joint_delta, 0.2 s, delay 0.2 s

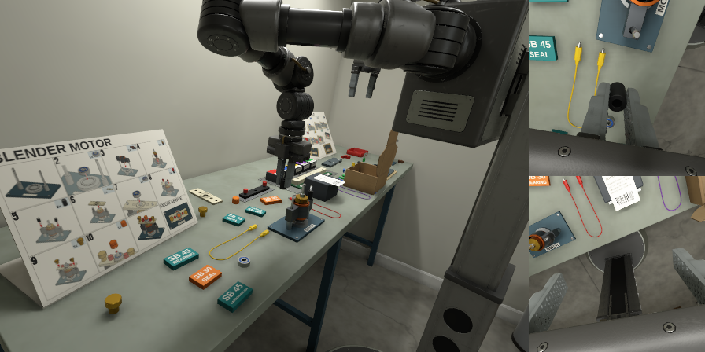R joints 141 11 -119 128 -46 30 -154, 375 -93 429, 0 0 -100, 0 -100 0, 110. L joints 92 46 -117 139 -72 -18 100, 340 294 177, 0 0 -100, -98 -18 0, 16. Torso joints 917. Base. Camera -152 878 447, 66 -68 -32, -68 -72 11

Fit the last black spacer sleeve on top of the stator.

R505499503496499509500500 L486384483486521480598484 T496 B500500500
